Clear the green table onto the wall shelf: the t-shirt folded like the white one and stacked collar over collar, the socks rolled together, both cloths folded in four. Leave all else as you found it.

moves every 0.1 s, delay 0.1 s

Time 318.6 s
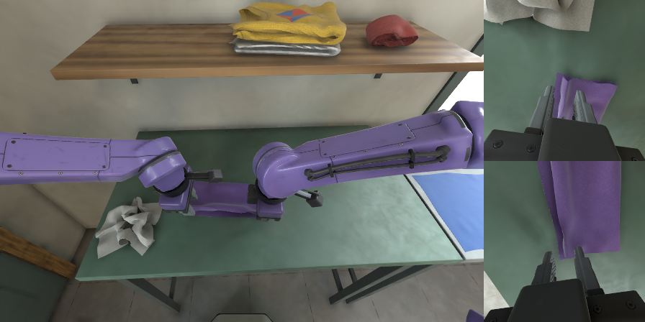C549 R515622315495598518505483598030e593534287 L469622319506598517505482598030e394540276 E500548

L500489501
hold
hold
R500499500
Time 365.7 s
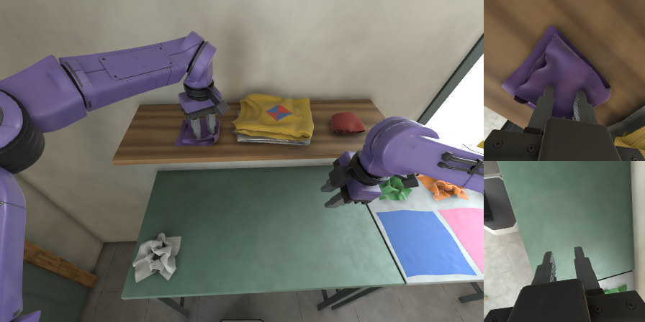C548 R554612318483597517497483598030e630556257 L474601365494600506586502551032e426541296 E500548

L492502496500500501500
L492502496500500500510
L492502496
L492501496500500500511
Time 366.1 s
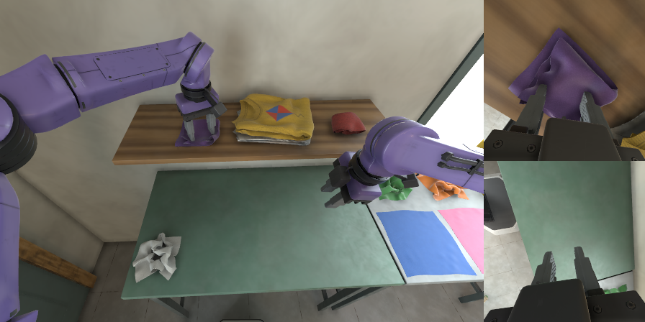C548 R554611318483597517497483598030e630556258 L472601364493600507586502551051e424541295 E500548

L492502496
L492502496500500500510
L492502496
L492502497500500499508
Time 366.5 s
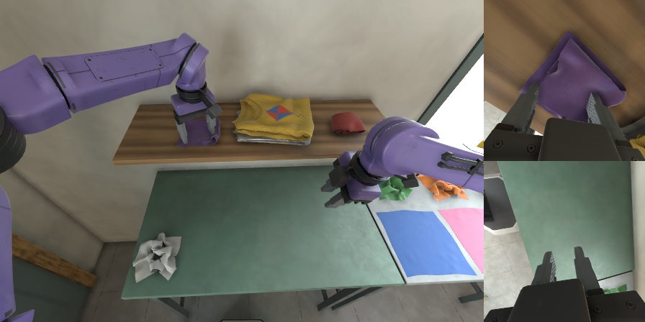C548 R554611318483597517497483598030e630556258 L470601363494600507586502551072e421540294 E500548

L492502497501500498500
L493502498
L495502498501500499500
L497502499
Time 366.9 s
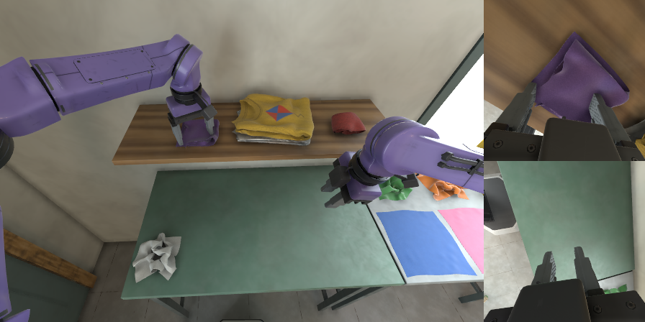C548 R554611318483597517497483598030e630556257 L468601362496600508586500551080e418540293 E500548

hold
hold
hold
L499489500
L499477499500500499495
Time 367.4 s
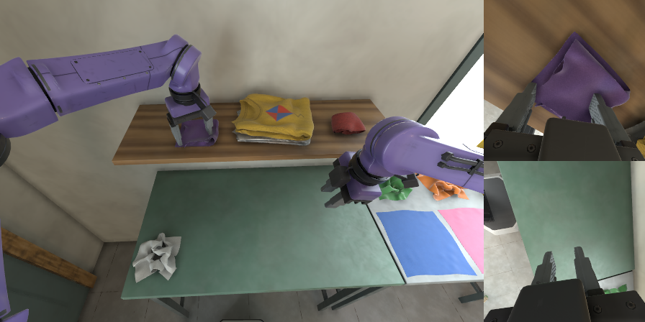C548 R554611318483597517497483598030e630556257 L468601362496600508586500551080e417540292 E500548

L498468498501499500500
L497466492501498500488
L490470480502497502500
L482476465503496502488
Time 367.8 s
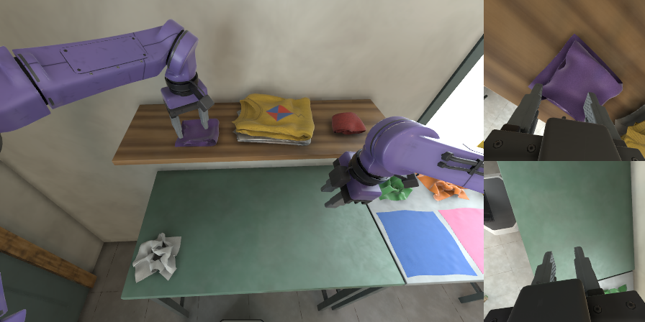C549 R554611318483597517497483598030e630556257 L468593361496600509586499552062e418537290 E500548

L475483453504495503500
L471488445503495503490
L470495442502494502500
L472500441500493501490
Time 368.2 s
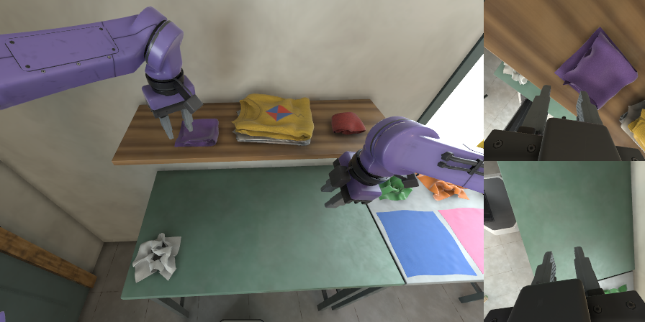C548 R554611318483597517497483598030e630556257 L460586347492599513583499556040e404531278 E500548

L474507442499493500500
L475511444499493500489
L477516449498492500500
L479520455498492499489
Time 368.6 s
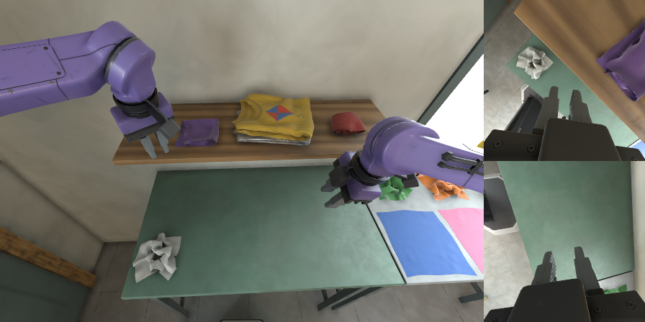C548 R554611318483597517497483598030e630556257 L453587331491599513579499561019e394533269 E500548

L482528465497493499500
L486536473497495498493
L490541482497496498500
L493540488497497498500
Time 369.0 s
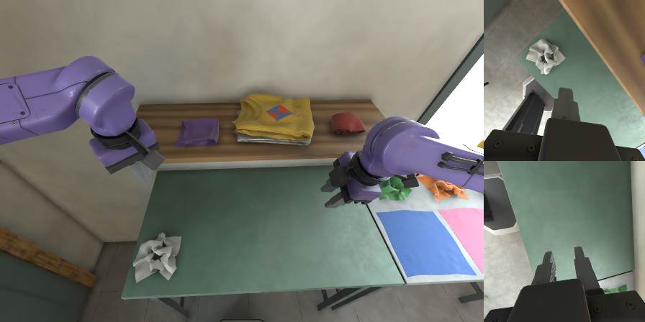C548 R554611318483597517497483598030e630556258 L447595319492599510574499567000e385538262 E500548

L496530493
hold
hold
hold
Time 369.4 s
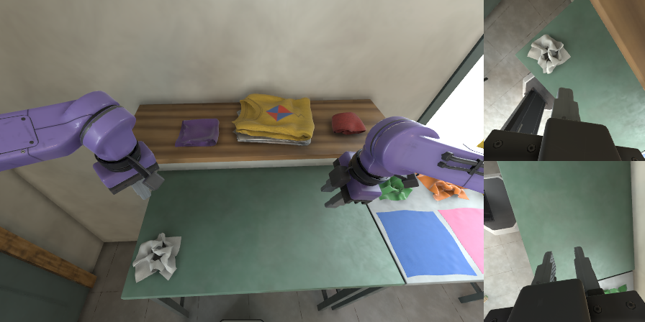C549 R554611318483597517497483598030e630556257 L445606316493599508572500569000e382543262 E500548

hold
hold
R500501500 L500501500
R500504500e500505499 L500504500e500505500
R500510500e500511499 L500510500e500510500
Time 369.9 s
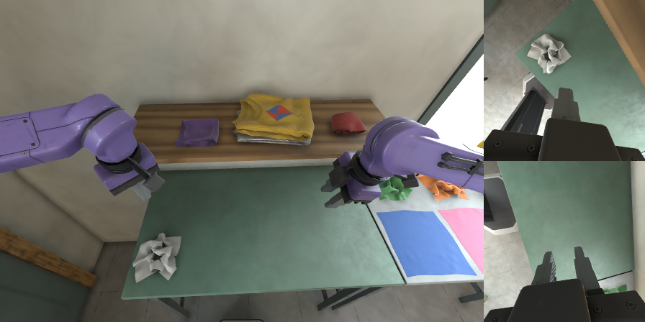C548 R554612318483597517497483598030e630556257 L445606316493599508572500569000e382544262 E500548

R500516500e500517499 L500516500e500517500
R500522500e500523499 L500522500e500523500
R500528500e500528500 L500529500e500528500
R500534500e500531500 L500534500e500531501
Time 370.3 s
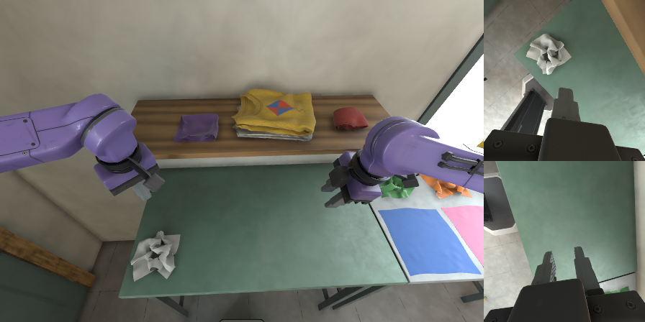C548 R554611318483597517497483598030e630555257 L445606316493599508572500569000e382542262 E500548

R500536500e501532500 L500536500e500532501
R500535500e501532500 L500534500e500532501
R500534500e501532500 L500533500e500532501
R500530500e500531499 L500530500e500531500
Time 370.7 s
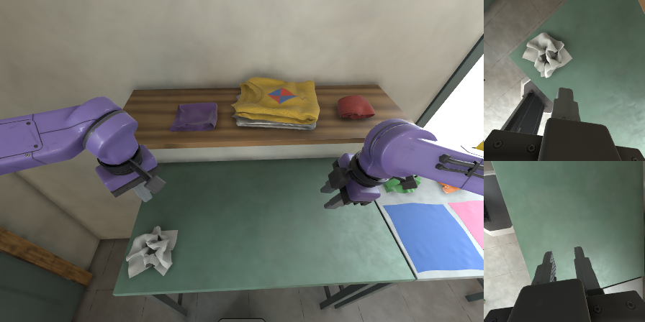C548 R555613318483597517497483598030e630556257 L445607316493599507572500569000e382544262 E500548

R500531500e500531499 L500531500e500531500
R500531500e500531499 L500531500e500531500
R500532500e500531500 L500532500e500531500
R500530500e500531500 L500530500e500531500
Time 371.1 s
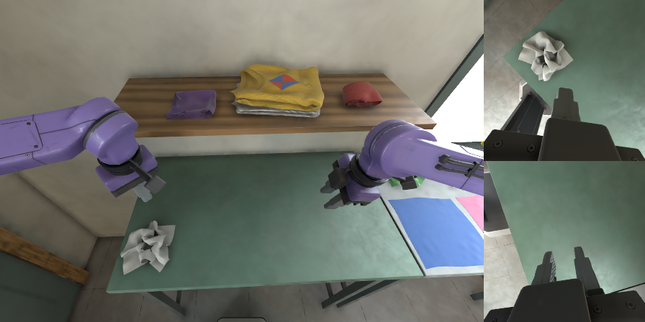C548 R555613318483597517497483598030e630556257 L445607316493599508572500569000e382544262 E500548

R500530500e500531500 L500530500e500531500
R500531500e500531500 L500531500e500531500
R500531500e500531500 L500532500e500531500
R500531500e500531500 L500531500e500531500
